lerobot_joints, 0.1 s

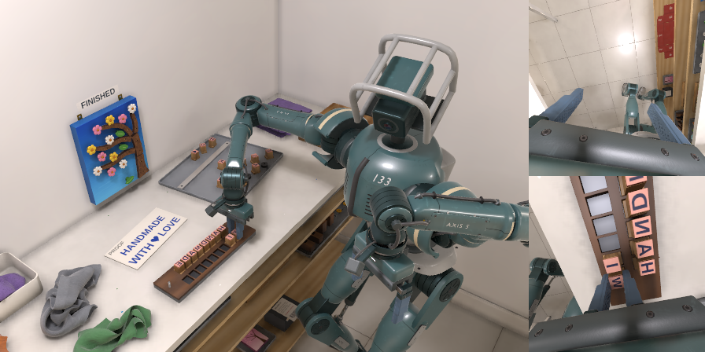R joints 89 65 -102 121 -97 79 32, 380 -267 841, 1 0 -100, 42 -91 0, 21. L joints -10 128 32 98 131 -100 27, 369 348 1164, 0 0 -100, 0 -100 0, 110. Torso joints 336. Base. Camera 866 832 1927, -38 -71 -59, -88 48 -1
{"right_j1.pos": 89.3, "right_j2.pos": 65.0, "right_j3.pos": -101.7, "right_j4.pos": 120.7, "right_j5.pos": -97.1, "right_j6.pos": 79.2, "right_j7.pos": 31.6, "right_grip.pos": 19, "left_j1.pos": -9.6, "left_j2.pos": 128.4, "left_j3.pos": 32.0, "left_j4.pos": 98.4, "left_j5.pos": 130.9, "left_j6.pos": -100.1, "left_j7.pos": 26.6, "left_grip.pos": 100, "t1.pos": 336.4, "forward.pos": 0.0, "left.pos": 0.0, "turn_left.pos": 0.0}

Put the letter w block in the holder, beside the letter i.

{"right_j1.pos": 89.2, "right_j2.pos": 64.6, "right_j3.pos": -101.9, "right_j4.pos": 120.7, "right_j5.pos": -97.3, "right_j6.pos": 79.5, "right_j7.pos": 32.1, "right_grip.pos": 30, "left_j1.pos": -9.6, "left_j2.pos": 128.4, "left_j3.pos": 32.1, "left_j4.pos": 98.3, "left_j5.pos": 131.0, "left_j6.pos": -100.2, "left_j7.pos": 26.6, "left_grip.pos": 100, "t1.pos": 336.2, "forward.pos": -0.2, "left.pos": 0.0, "turn_left.pos": 0.0}
